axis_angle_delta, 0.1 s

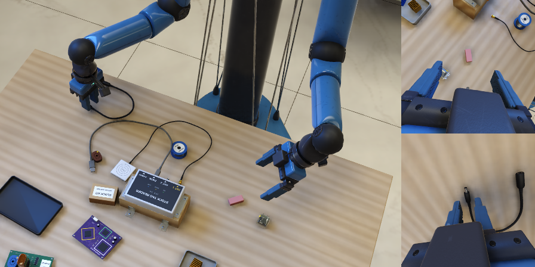R 352 -434 33, 0 0 -100, -91 41 0, 26. L 557 116 125, 15 -56 -82, -97 -25 -1, 94. Base. Camera 1398 35 1495, -57 -7 -82, -19 98 5

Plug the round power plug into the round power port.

right position: 0.0 0.1 -1.6; rotation: 0.02 -0.11 0.99 0.2
left position: 0.0 0.0 0.0
base: 0.0 0.0 0.0
